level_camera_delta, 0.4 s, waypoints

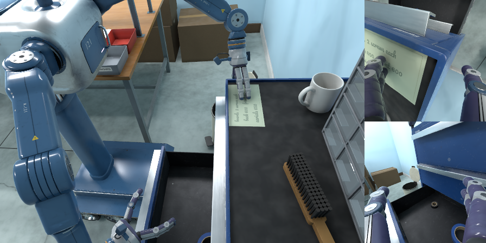R -164 718 300, 67 6 74, 73 9 -67, 126, tips 0 -75 146, 12 74 147, -12 74 147. L 146 573 652, 4 87 -48, -6 48 87, 126, tips 0 75 145, 12 -76 146, -12 -76 146. Camera 1510, -8 74 67, 99 10 0

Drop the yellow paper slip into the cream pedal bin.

R501500500500500500500 L502499507501500500477t500485500i500518501m500518501
